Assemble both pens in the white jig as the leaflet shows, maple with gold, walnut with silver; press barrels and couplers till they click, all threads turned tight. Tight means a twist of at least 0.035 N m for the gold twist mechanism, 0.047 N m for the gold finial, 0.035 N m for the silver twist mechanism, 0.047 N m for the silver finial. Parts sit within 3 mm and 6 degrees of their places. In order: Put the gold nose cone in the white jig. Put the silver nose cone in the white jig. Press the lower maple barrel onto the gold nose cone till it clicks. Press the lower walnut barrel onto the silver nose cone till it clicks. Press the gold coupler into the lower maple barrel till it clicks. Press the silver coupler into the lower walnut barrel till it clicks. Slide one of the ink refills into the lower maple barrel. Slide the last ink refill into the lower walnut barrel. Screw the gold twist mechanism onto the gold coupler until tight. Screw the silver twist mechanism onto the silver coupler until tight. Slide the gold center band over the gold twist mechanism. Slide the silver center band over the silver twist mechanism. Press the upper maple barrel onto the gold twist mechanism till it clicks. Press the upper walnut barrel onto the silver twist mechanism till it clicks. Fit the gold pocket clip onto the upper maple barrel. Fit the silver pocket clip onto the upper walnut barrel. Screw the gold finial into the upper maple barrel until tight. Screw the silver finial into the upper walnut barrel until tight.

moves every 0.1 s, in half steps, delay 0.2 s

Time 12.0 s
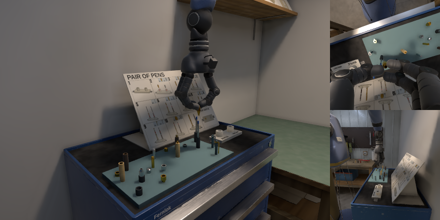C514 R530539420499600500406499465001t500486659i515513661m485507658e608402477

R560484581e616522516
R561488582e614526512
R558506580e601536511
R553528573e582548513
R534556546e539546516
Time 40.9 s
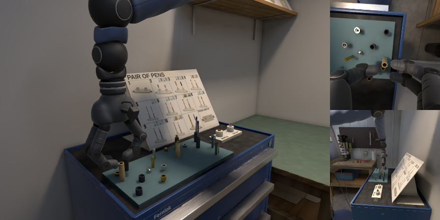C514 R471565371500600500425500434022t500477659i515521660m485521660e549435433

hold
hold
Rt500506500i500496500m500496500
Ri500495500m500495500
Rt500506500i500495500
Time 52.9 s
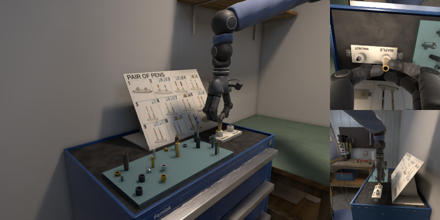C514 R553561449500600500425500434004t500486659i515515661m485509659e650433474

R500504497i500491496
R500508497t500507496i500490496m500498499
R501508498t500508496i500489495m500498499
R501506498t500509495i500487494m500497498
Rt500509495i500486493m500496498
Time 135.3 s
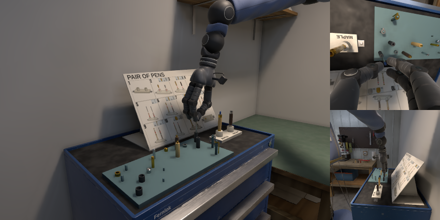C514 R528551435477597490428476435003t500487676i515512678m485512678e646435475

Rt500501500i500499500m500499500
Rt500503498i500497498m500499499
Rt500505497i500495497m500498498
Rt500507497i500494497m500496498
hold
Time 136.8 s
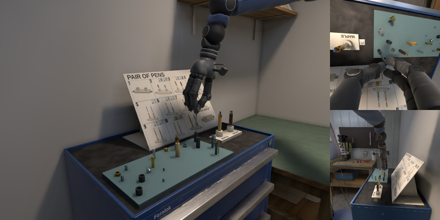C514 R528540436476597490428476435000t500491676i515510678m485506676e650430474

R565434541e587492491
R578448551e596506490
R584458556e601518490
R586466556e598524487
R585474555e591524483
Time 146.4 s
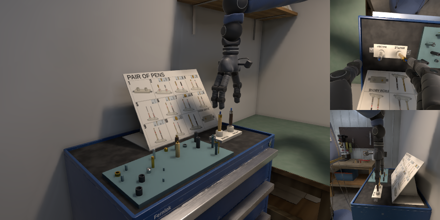C514 R564542460500600500425500433141t500415680i515578682m485578682e668430472

hold
Rt500503499i500498499m500498499
R497488495500502500500t500512499i500489499m500489499
R494480489500504500500
R484480481500504500500t500511499i500490499m500490499
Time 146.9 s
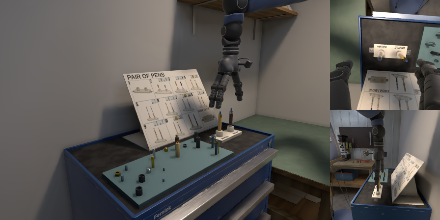C514 R564541459500600500425500434150t500413677i515585679m485585679e668430472

R477484475500506500500t500508500i500489500m500489500
R469490468500510500500t500507500i500488500m500488500
R463496463500512500500t500506500i500488500m500488500e456488502
R457500455500514500500t500506500i500488500m500488500
R454502452500516500500t500507500i500488500m500488500
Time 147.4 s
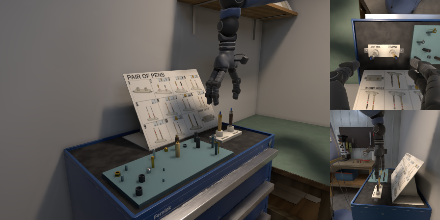C514 R558539454500600500421500439120t500426677i515569678m485569678e663427472

R451506450500518500500t500507500i500488500m500488500
R449510448500522500500t500508500i500488500m500488500e439496500
R449510446499524502500t500509500i500488497m500488497
R451510447499524502500t500510500i500488492m500488492
R451510450502524501500t500510500i500488487m500488487
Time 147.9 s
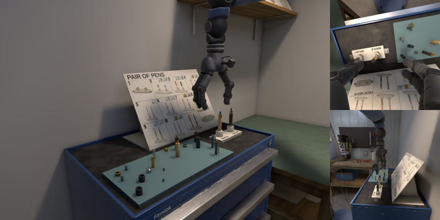C514 R544541441501600500411501454093t500436677i515552678m485552678e644424472

R451508450502524501500t500510500i500487485m500487485e434504494
R451508447499524502500t500510497i500489489m500489489e440504493
R452510451499524502500t500512490i500489494m500489494e443508493
R454510452499524502500t500512485i500491498m500491498e440512490
R452510451499526502500t500512485i500489500m500489500e441508489
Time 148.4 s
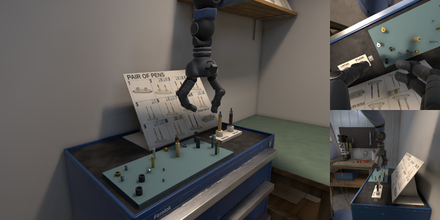C514 R530544427501600500403501477058t500452675i515532661m485532661e625424470

R452510448502526501500t500510490i500495500m500495500e437512488
R451510447502524501500t500508496i500495500m500495500e435516486
R449510446499524502500t500506499e438514483
R448508447499524502500t500506500
R451510447500522500500t500506500
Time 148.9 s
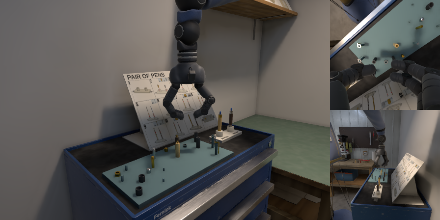C514 R515548412500600500400500504029t500470658i515521660m485521660e602426465

R451512447502522501500t500506500
R451512447500520503500t500505500e440516477
R451514450499518502500t500501500i500499500m500499500e442516476
R454518452500516500500t500501499i500497499m500497499e444518476
R458524456502512501500t500501500i500499500m500499500
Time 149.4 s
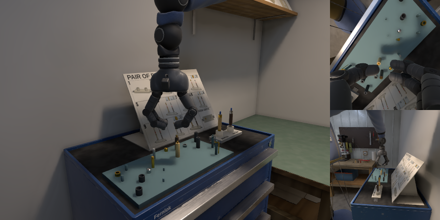C514 R501552399501600500403501524021t500477658i515520660m485520660e584430458

R466526463500508503500t500503499i500499499m500499499
R472526471500506503500t500502501i500501501m500501501
R481526479
R489526482i500501501
R495522490
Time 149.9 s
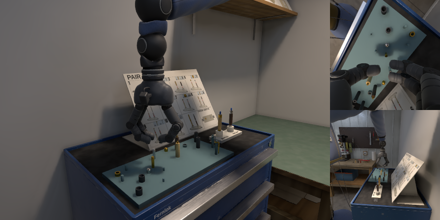C514 R492560390500600500405500532018t500479659i515519660m485519660e572436452

R498516496500500500500
R500508497
hold
hold
hold
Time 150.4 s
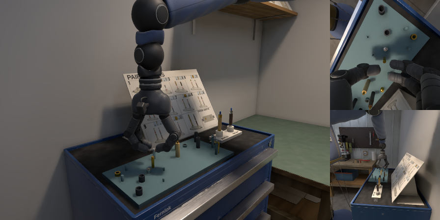C514 R491564389500600500405500531018t500479659i515519660m485519660e570439452

hold
hold
R503498497
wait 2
R500498497
hold
R501504496
R501516496e494508498
R500528494
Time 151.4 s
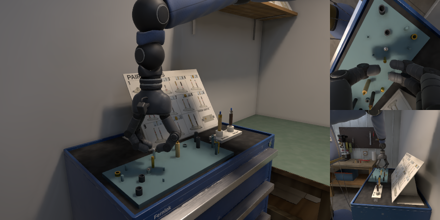C514 R492565389500600500405500531018t500479659i515519660m485519660e570440452

R500534494
R501534496
R501526496
R501514496
hold
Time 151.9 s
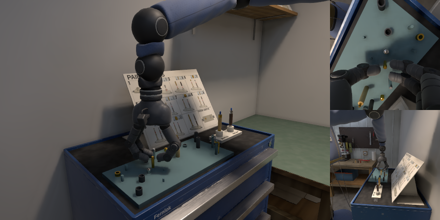C514 R492572388500600500405500531018t500479659i515519660m485519660e568444452

hold
Rt500505500i500496500m500496500
Ri500495500m500495500
Rt500505500i500495500m500495500
Rt500504500i500495500m500495500
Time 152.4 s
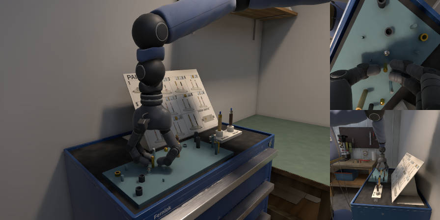C514 R492575388500600500405500531017t500480659i515519660m485519660e568445452

Rt500504500i500495500m500495500
Ri500495500m500495500
Rt500504500i500495500m500495500
Rt500501499i500499499m500499499
Rt500504497i500496497m500498498
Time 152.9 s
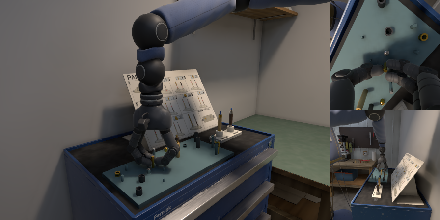C514 R492575388500600500405500531002t500487659i515511661m485510660e568445452

Rt500505496i500495496m500497497
Rt500502498i500497498m500499499
Rt500503499i500495498m500498500
hold
hold
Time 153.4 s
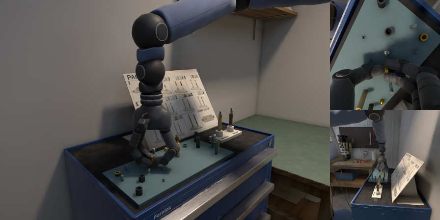C514 R492575388500600500405500531000t500488658i515511660m485507658e568445452

R500482497500494500500t500503498
R500462497500484500500
R500444500500460500500e510454498
R502434501500438500500e511438494
R511434512500422500500t500504498i500493497m500499500
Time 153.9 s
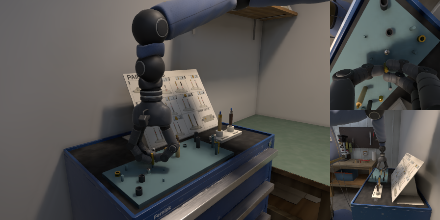C514 R492569388500600500402500522000t500488658i515511661m485506659e569439452

R522444524501412498500t500505497i500492496m500498499
R529458530501410498500t500506497m500497499e539450510
R532468530500412497500t500507496i500491495m500497498e539456510
R533474529500410497500t500508495i500490494m500497498e538466511
R530482526500412500500e538472511
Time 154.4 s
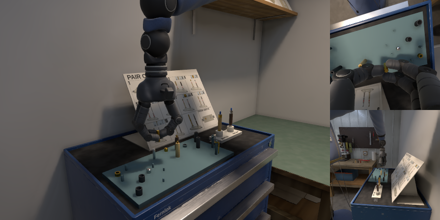C514 R497555395499600500416500445000t500488659i515511661m485504658e579424453

R532486527500412500500t500508495i500489494m500498499e538470509
R534486524501412498500
R534488524501410498500
R534490524500412497500e535478509
R536490523500412497500e536476507
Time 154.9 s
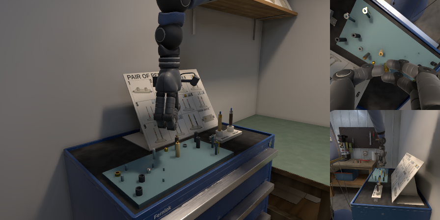C514 R506551403500600500487500401000t500489658i515511661m485503657e589415456

R536488523500412500500e539476507
R536488523500412500500e540478508
R537488524501410498500e540478508
R537490524501412498500e539480507
R539490526500412500500e544480507
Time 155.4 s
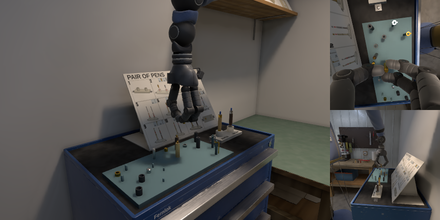C514 R515549410500600499559500420000t500489658i515511661m485503657e598409457

R539488528500412500500e546482508
R540488530501414498500e546484508
R539490528501416498500e544484507
R539490528500414500500e546484505
R539488531500416500500e549484505
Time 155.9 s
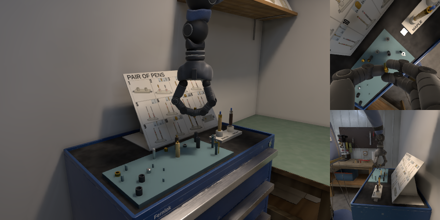C514 R527546419500600500600500499000t500489658i515511661m485503657e612402458

R542490534501416498500e549488505
R542490534501418498500e549490505
R541488535501420498500e551488505
R543486539501420498500e554490505
R546488545501420498500e557490504
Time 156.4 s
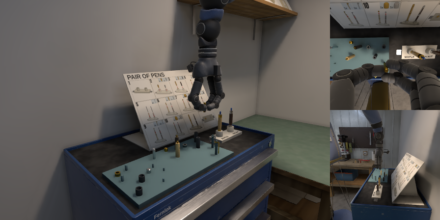C514 R537544428500600500575500566000t500489658i515511661m485503657e623398459

R549490547498420499500e560492504
R550492549501426498500e563502507
R549498547501446498500e570532520
R544506541501468498500e572560533
R529514528501486498500e552568534
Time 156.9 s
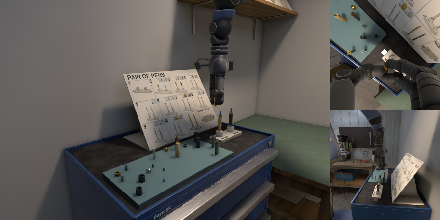C514 R550542442500600500509500600000t500489658i515511661m485503657e640396460

R517520514501496498500e529560528
R506512502t500507497e513534516
Rt500504499i500491495m500502501
Rt500503499i500492495
Rm500502501
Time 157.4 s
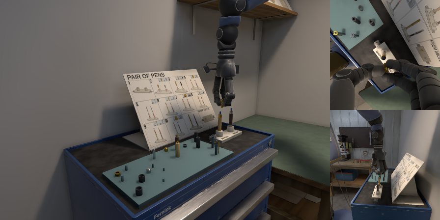C514 R557546449500600500494500600000t500489659i515511661m485503657e652409467

Ri500493496
R498502496503500503500
R495504490506500505500e511524509
R494504489506500505500e511530512
R494504492e502526510
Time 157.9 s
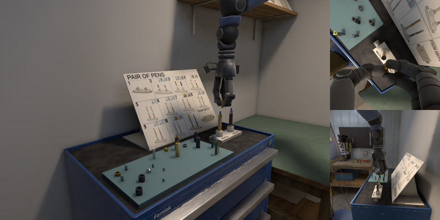C514 R557546449499600501494499600000t500489659i515510661m485505658e652409467

R494504492e499524510
R497504495e505526510
R498504496e508528509
Re511528509
Re509526508
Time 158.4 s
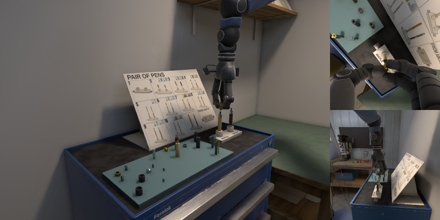C514 R555548447497600503494496600000t500489659i515510661m485505658e653417470

R501500496e506526508
Re506528508
Re509528508
R500500497
hold
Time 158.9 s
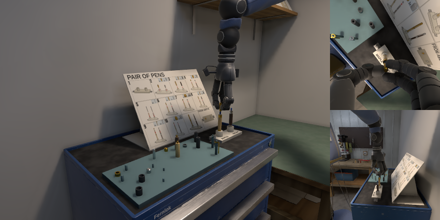C514 R555549447497600503494496600000t500489659i515510661m485505658e654422471

hold
R501498496
R501502496
R501506498
R500508500
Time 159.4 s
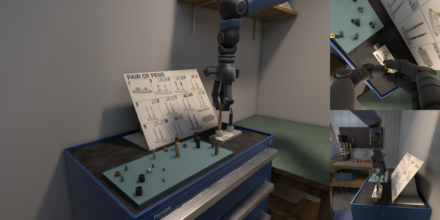C514 R555550447497600503494496600000t500489659i515510661m485505658e654424472

R500508497
R500506497
R500502497
R501500496
R501500496
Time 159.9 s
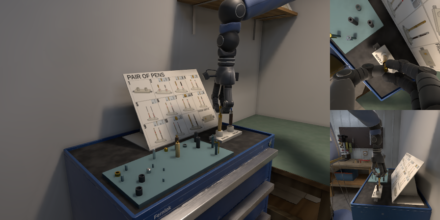C514 R555552448497600503494496600000t500489659i515510661m485505658e654425472

R500500497
R500500497
R500500497
R501500496
R501496496t500504498i500492495
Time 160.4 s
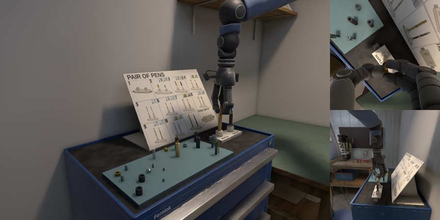C514 R555553448497600503494496600000t500489659i515510660m485505658e654425472

hold
hold
hold
hold
hold
R500498494495526496500t500503498i500493496
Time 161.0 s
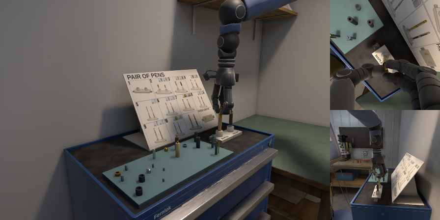C514 R555553448497600503494496600000t500488659i515510660m485505658e654426472

R500498494491554495500
R497498495494574498500i500492496e497512503
R500498494498586499500t500504498m500499500
R498498493501592498500t500505497i500492495
R498498493500592500500t500506497i500491495m500498499e500512503
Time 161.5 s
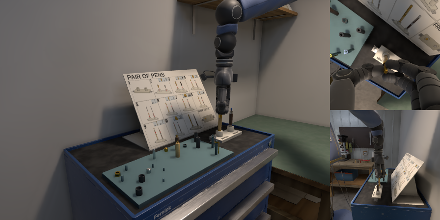C514 R555553447500600500546500589000t500488659i515510660m485505658e652427473

R497498495500592500500t500507496i500490494m500497498
R495496496500594500500t500508496
R495498496500594500500e500512503
R495498496500592500500
R495496496500592500500e500512503
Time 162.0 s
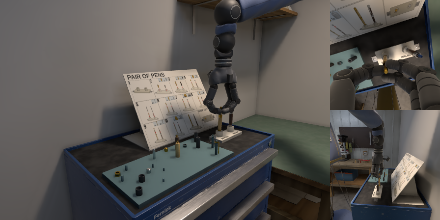C514 R554553446500600500598500519000t500489659i515510660m485503657e651430474

R494498498500592500500
R494498500502592501500e500512503
R497498500502592501500
R497498500500592500500e503510503
R497498500500594500500
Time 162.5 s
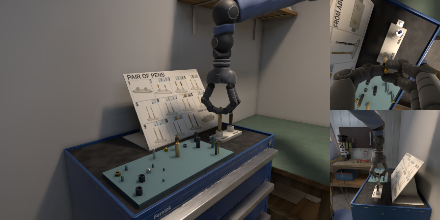C514 R553553447500600500577500436000t500489659i515510660m485503657e651432474

R497498500500594500500
R499496502500592500500e510514504
R500496503502592501500
R500498503502594501500e513512503
R502498501502592501500
